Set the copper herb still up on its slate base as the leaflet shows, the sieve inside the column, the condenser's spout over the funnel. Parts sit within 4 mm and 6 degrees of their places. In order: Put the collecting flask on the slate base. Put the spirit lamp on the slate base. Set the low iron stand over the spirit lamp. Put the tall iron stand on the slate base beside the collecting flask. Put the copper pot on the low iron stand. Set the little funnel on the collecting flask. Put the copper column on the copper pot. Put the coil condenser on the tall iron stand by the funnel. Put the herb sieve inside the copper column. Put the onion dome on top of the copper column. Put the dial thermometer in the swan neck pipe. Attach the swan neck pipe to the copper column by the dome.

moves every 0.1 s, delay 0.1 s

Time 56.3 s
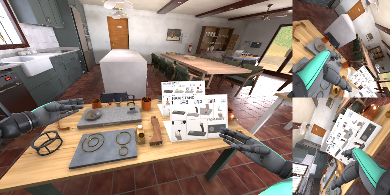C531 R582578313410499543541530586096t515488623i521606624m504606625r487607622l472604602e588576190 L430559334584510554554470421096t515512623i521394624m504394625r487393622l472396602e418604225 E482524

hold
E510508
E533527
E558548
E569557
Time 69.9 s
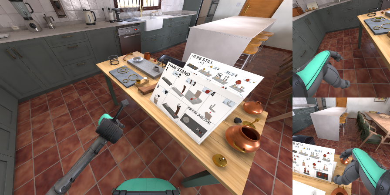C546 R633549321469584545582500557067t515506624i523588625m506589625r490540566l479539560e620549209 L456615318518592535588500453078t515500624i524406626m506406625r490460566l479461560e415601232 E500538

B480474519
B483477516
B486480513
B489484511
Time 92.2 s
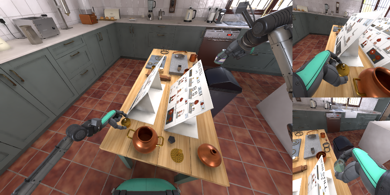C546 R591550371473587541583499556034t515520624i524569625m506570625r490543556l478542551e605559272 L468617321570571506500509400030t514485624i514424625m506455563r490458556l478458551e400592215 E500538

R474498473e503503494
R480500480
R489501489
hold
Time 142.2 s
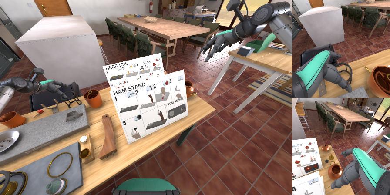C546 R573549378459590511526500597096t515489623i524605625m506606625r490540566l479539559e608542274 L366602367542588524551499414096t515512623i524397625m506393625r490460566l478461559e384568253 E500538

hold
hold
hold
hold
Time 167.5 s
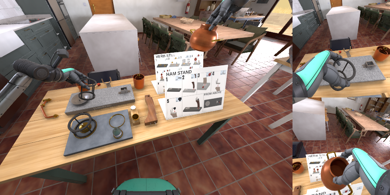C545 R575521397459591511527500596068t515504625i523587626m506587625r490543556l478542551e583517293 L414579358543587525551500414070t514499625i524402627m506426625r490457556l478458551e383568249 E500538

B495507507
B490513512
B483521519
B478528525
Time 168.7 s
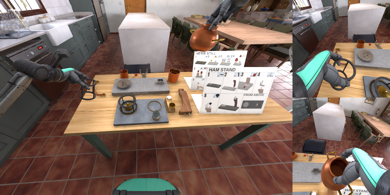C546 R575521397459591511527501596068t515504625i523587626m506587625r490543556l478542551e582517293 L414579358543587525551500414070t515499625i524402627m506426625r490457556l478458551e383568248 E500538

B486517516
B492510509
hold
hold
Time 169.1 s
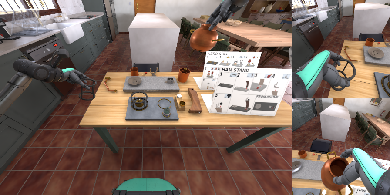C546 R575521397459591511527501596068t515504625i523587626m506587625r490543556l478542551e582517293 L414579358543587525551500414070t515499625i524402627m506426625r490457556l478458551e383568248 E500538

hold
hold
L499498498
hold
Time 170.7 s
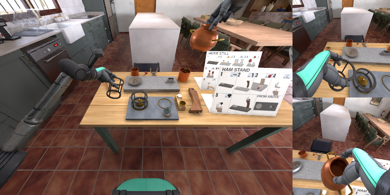C546 R575522396459591511527501596068t515504625i523587626m506587625r490543556l478542551e582517292 L455579361553582520538498407069t515499625i524403627m506427625r490457556l478458551e398578263 E500538

L554498503502506496500e526505518
Rt501535495i499481498 L553498502501506496500e527503518
L553498502501506497500e529503518
L554498502502505497500e531503516
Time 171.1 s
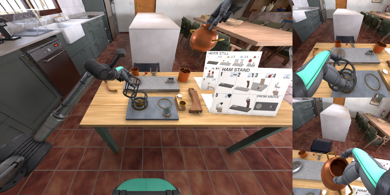C546 R575522397459591511527501596068t514504625i523587626m506587625r490543556l478542551e582517292 L479579363559579517529498404069t515499625i524403627m506427625r490457556l478458551e410580271 E500538

L554498503502505496500e532502515
L554499503502506496500e533500514
Rt504536495 L553502502502506497500e533499512
L552505502502505497500e531498510
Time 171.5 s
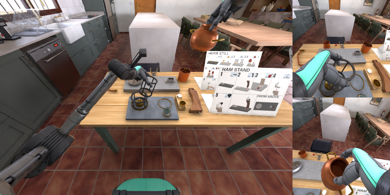C546 R575522396459591511527501596068t513504624i523587626m506587625r490543556l478542551e582517292 L502579365564576513521499402069t515499625i524403627m506427625r490457556l478458551e423581278 E500538

L547516502501505496500e521496509
L541528502501505496500e516499505
L528537501501505497500e512505497
L517539500502505497500e508510492
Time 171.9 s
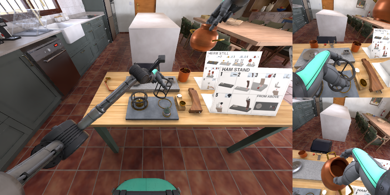C546 R575522396459591511527501596068t513504624i523587625m506587625r490543556l478542551e582517292 L523586366568573509513500401069t515499625i524403627m506427625r490457556l478458551e434579282 E500538

L506534499501504497500e502510491
Rt505536495 L501527499e500508493
L499514500501501499500
hold
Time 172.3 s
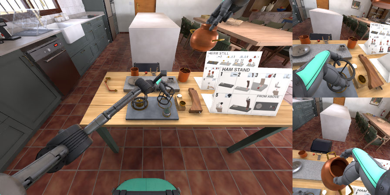C546 R575522396459591511527501596068t514504624i523587625m506587625r490543556l478542551e582516292 L528601366571571506507501400069t514499625i524403627m506427625r490457556l478458551e436583279 E500538

hold
hold
hold
hold
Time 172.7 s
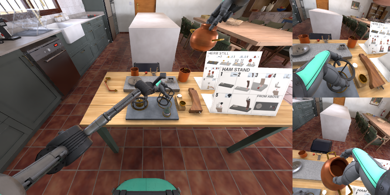C546 R575522396459591511527501596068t515504625i523587625m506587625r490543556l478542551e582516292 L528602367571570506507501400069t514499625i524403627m506427625r490457556l478458551e436583279 E500538

L498498498
hold
hold
hold
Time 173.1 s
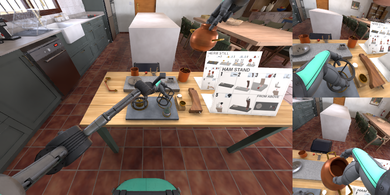C546 R575522396459591511527501596068t515504625i523587625m506587625r490543556l478542551e582516292 L528602366571570506507501400069t514499625i524403627m506427625r490457556l478458551e436584279 E500538

Rt502536495 L499500499500500499500
L498502499500501498500
L497504499500501498500
L498504499
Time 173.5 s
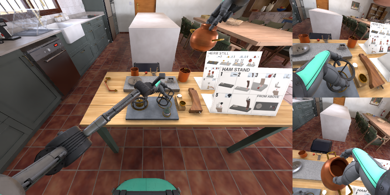C546 R575522396459591511527501596068t515504625i523587625m506587625r490543556l478542551e582516292 L527603366572569505506501400069t514499625i524403627m506427625r490457556l478458551e435584278 E500538

L499504499
L500504499
L500505499
L500505499
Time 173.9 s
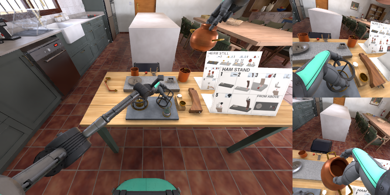C546 R575522396459591511527501596068t515504625i523587625m506587625r490543556l478542551e582516292 L527605366572569505506501400069t514499625i524403627m506427625r490457556l478458551e435584277 E500538

L500504499
L500502499
L499503498
L499498499
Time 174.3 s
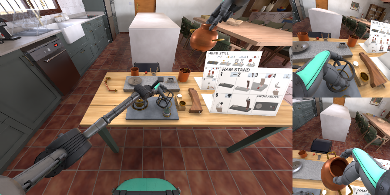C546 R575522396459591511527501596068t515504625i523587625m506587625r490543556l478542551e582516292 L527607366573569505506502400069t515499625i524403627m506427625r490457556l478458551e435585277 E500538

hold
hold
hold
hold
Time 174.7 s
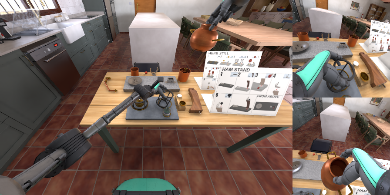C546 R575522396459591511527501596068t515504625i523587625m506587625r490543556l478542551e582516292 L527607366572569505506501400068t515498625i524403627m506427625r490457556l478458551e435585277 E500538

hold
L500497499
L500496499
hold
L499497499
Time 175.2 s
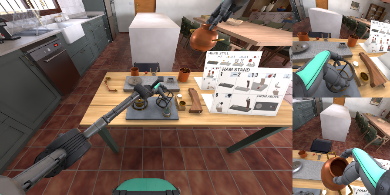C546 R575522396459591511527501596068t515504625i523587625m506587625r490543556l478542551e582516292 L527606366572569505506501400068t514498625i524403627m506427625r490457556l478458551e435585277 E500538

hold
hold
hold
L500499500
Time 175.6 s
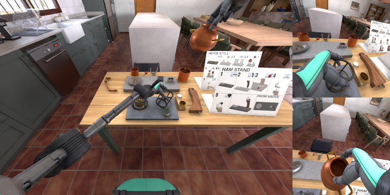C546 R575522396459591511527501596068t515504625i523587625m506587625r490543556l478542551e582516292 L527606366572569505506501400068t514498625i524403627m506427625r490457556l478458551e435585277 E500538

L501500500499500500500
L501501500
L500501499
L500502499
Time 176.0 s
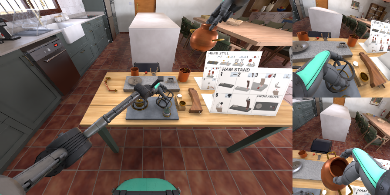C546 R575522396459591511527501596068t515504625i523587625m506587625r490543556l478542551e582516292 L527607367573569505506500400068t515498625i524404627m506427625r490457556l478458551e436585277 E500538

L500504499
L500498499
hold
hold
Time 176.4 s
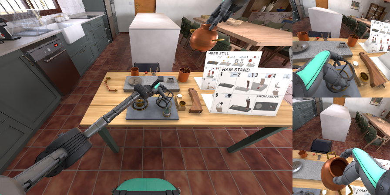C546 R575522396459591511527501596068t515504625i523587625m506587625r490543556l478542551e582516292 L527607366572569505506500400068t515498625i524403627m506427625r490457556l478458551e436585277 E500538

hold
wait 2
L500497499
L500496499
hold
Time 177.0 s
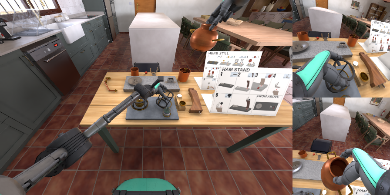C546 R575522396459591511527501596068t515504625i523587625m506587625r490543556l478542551e582516292 L527607366572569504506500400068t515498625i524404627m506427625r490457556l478458551e436585277 E500538

hold
hold
hold
L499499499499501501500
hold
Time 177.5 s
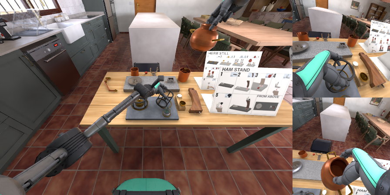C546 R575522396459591511527501596068t515504625i523587625m506587625r490543556l478542551e582516292 L527606366572569505506500400068t514498625i524404627m506427625r490457556l478458551e436585277 E500538

L499501499
L499502499
L499502499
L499503499
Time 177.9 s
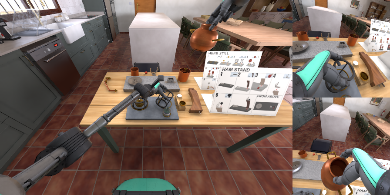C546 R575522396459591511527501596068t515504625i523587625m506587625r490543556l478542551e582516292 L527607366572569503505500400068t515498625i524404627m506427625r490457556l478458551e436584278 E500538

L500499499
L500498499
hold
hold
